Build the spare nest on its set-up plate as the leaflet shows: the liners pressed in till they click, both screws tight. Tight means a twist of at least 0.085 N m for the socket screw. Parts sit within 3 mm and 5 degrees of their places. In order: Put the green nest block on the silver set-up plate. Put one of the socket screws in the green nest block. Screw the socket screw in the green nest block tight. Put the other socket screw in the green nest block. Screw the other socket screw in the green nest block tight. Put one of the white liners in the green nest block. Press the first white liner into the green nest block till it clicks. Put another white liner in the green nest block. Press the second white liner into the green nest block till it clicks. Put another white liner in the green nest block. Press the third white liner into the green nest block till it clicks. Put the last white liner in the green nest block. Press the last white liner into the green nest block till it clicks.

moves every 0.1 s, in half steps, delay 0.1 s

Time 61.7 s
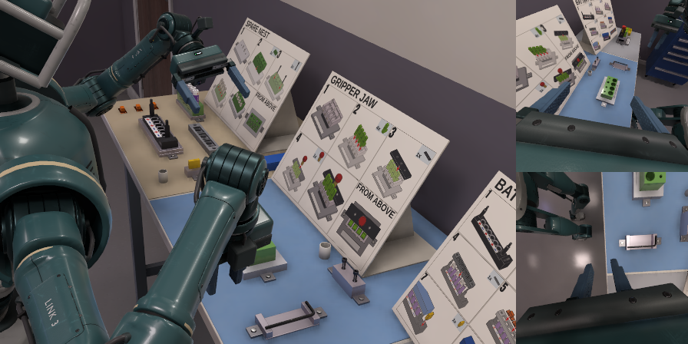C528 R489638417490596526584495554032e464617342 L484610532552552432418508444110e403631590

hold
hold
hold
R502500500
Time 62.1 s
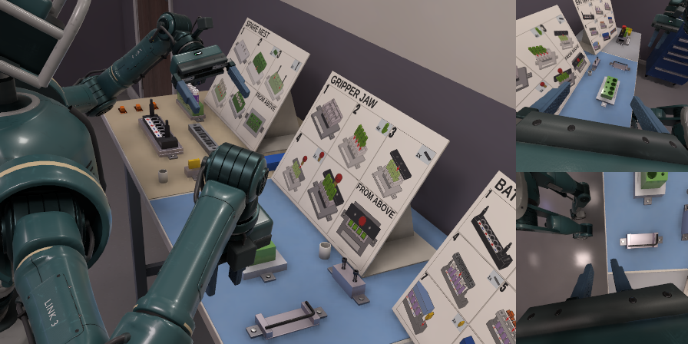C528 R489638417489596525584495554032e464617342 L484610532552552432418508444110e403631590

hold
hold
hold
L494504513503490508500
L487508527507478515500
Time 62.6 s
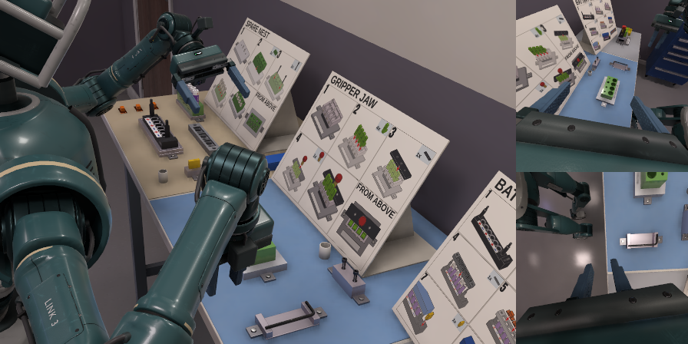C528 R489638417489596525584496554032e464617342 L484610532552552432418508444110e403631590

L481514540508466519500
L478520547508460523500
L475524551511458524500
L475526553511456524500
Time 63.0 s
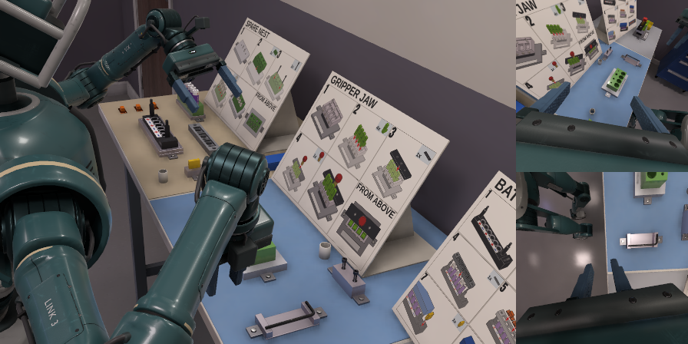C528 R489638417489596525584495554032e464617342 L480613540558562447432501427110e396626593

L475528553510454521500
L475528551510456519500
L479526540509464515500
L485520529506472511500
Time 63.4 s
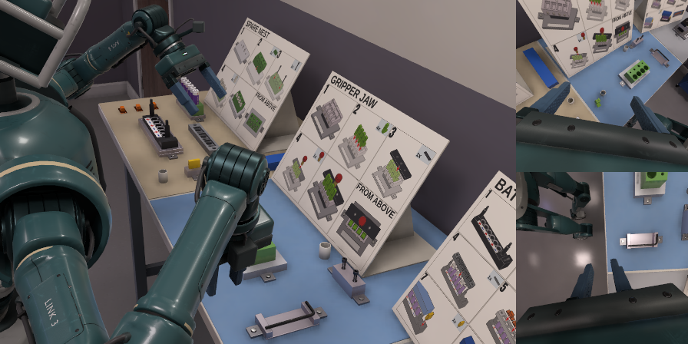C528 R489638417489596525584495554032e464617342 L475619551560575472459499409110e388621594

L493512516503486506500
hold
hold
hold
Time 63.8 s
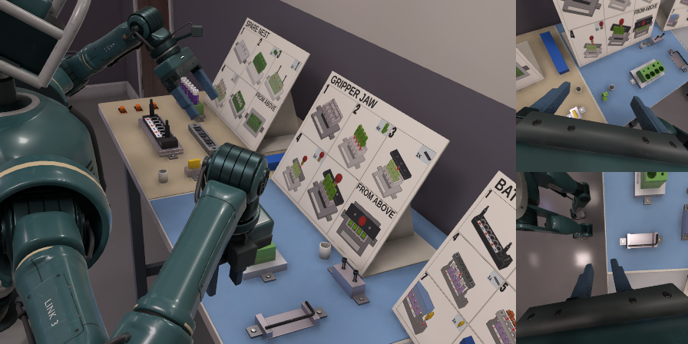C528 R489638417489596525584495554032e464617342 L473622555559579482471500404110e385620594

hold
R502500500
R506500501502502502500
R511502502505504503500
R513504502507504505500
R517506503509506504500e500524502
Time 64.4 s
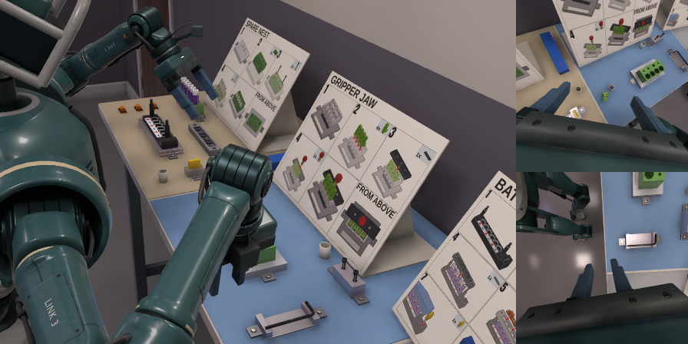C528 R490638417489596526585496553032e464617342 L473622555559578482471500404110e385620594

R521508504511506504500e503530506
R524510508511506506500e508530509
R528512511512508508500e510530510
R531514515514506508500e513534514
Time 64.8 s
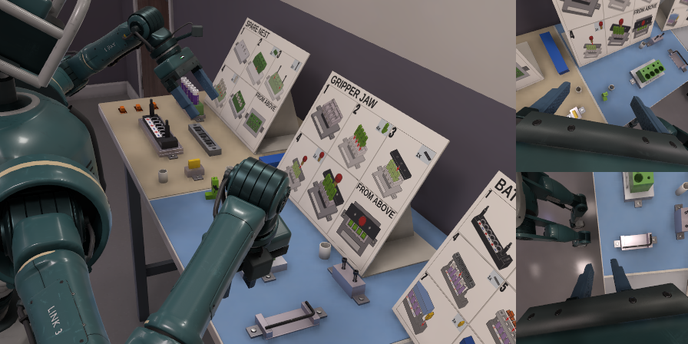C528 R494640418486593534587495549032e465622343 L473622555559578482471500404110e385620594

R532518519516506509500e513538516
R535520524514504510500e520538521
R536520532514502510500e527536527
R538522538514502510500e533536535
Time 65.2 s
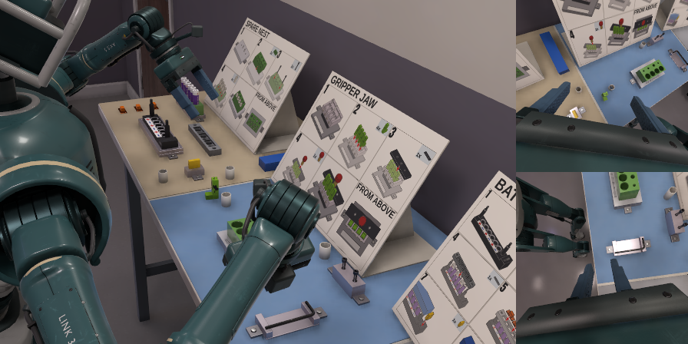C528 R501643422481588544589497545032e468630347 L473622555559578482471500404110e385620594

R537526544512500510500e536534538
R536526552510496508500e540526541
R535524559508494509500e545520547
R532524563503494508500e548514550
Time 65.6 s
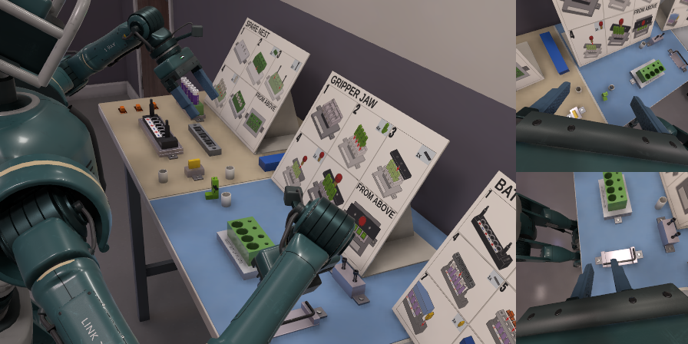C528 R509649431474582551589499545032e476637355 L473622555559578482471500404110e385620594

R531524568501492504500e549506554
R529522570498490502500e549498558
R528520572494488499500e552486560
R525518571491488496500e550480560
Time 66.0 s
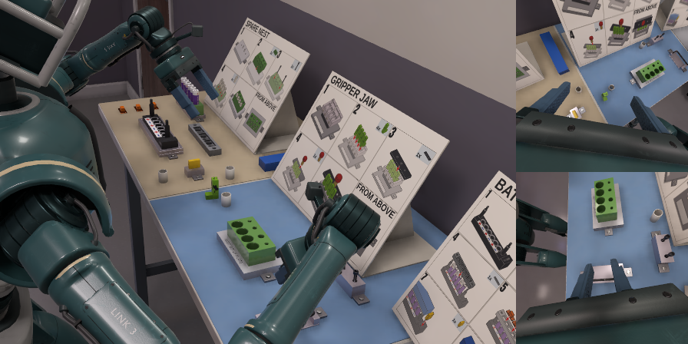C528 R516654445467580550586503551032e487638367 L473622555559578482471500404110e385620594

R525516567489490494500e548472560
R525514560486490492500e543464559
R526510554484490489500e539458558
R527506548481490485500e535452557
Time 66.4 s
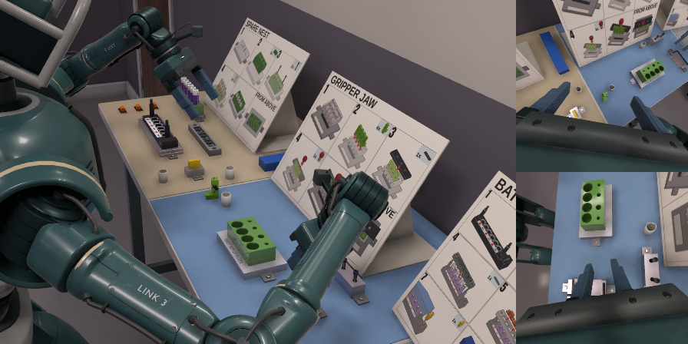C528 R522657460466585540581505559032e498633380 L473622555559579482471500404110e385620594

R530504539479492484500e531448555
R534500530478494482500e523446547
R537494524480496481500e518446543
R537490515480498481500e513448538
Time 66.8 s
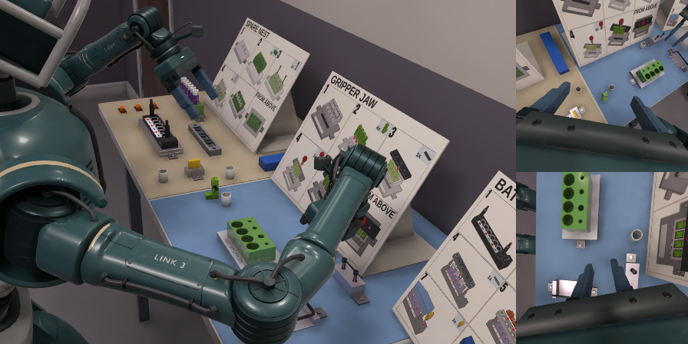C528 R528658468474594524577505563032e505622392 L473622555559578482471500404110e385620594

R536488510482498481500e510450535
R536486506482498481500e506454531
R533484504485500483500e503456526
R529484501487500484500e502460524
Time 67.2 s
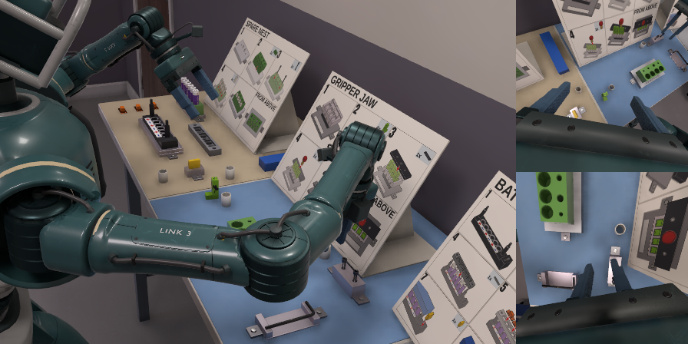C528 R536656471487599510577504564032e507611400 L473622555559578482471500404110e385620594

R526486497489500486500e501468518
R522488498492500489500e498476511
R516490497494502491500
R508494499
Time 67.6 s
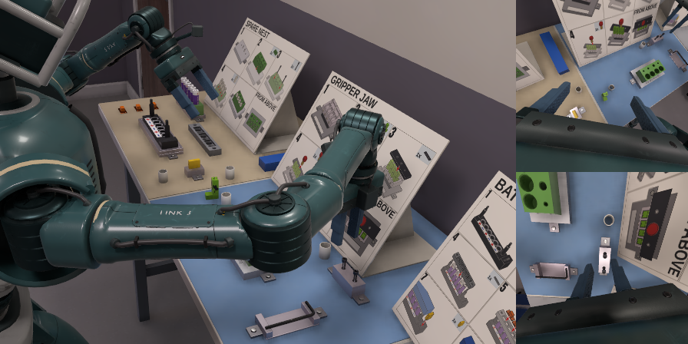C528 R542653471497600501577501564032e507604404 L473622555559578482471500404110e385620594

R504496499498500498500
hold
hold
R498518502500500500492
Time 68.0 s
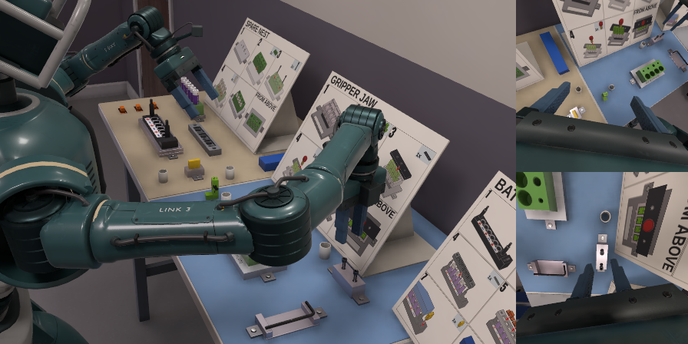C528 R543652470499600499577501563032e507603404 L473622555559578482471500404110e386621594

R499536504
R499546504
R499542504502498500496
R498536502
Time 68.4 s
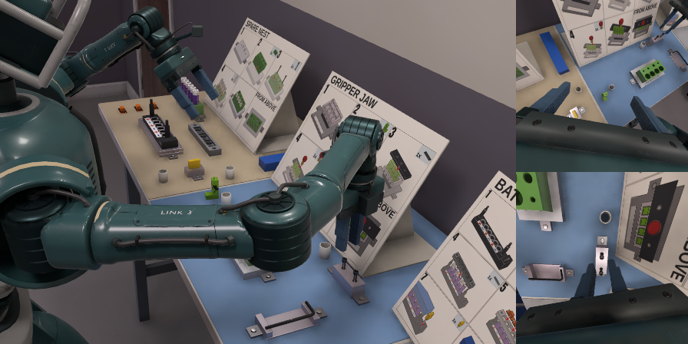C528 R543658471499600499577501563024e508606405 L473622555559578482471500404110e386621594

R498528502
R500524502
R500520500
R500512500
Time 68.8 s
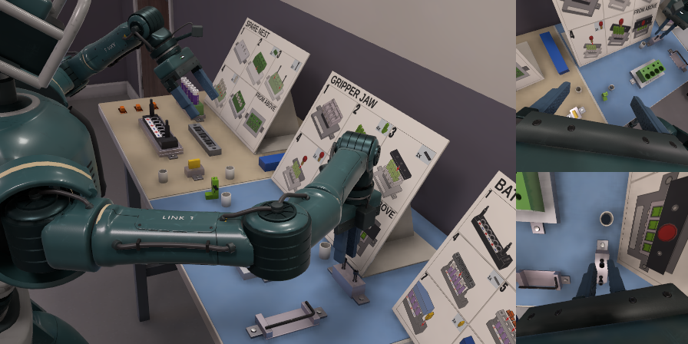C528 R543665471499600500577501564020e508609404 L473622555559578482471500404110e386621594

hold
R500500500
R500500500500500500480
hold
hold
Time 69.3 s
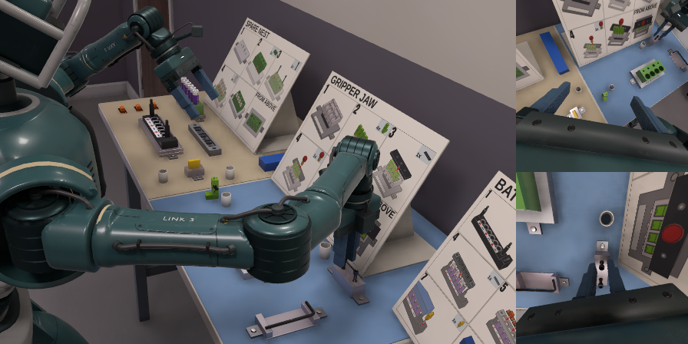C528 R542666471499600500577501564020e508610404 L473622555559578482471500404110e386621594

hold
hold
hold
R500476500
R498454500
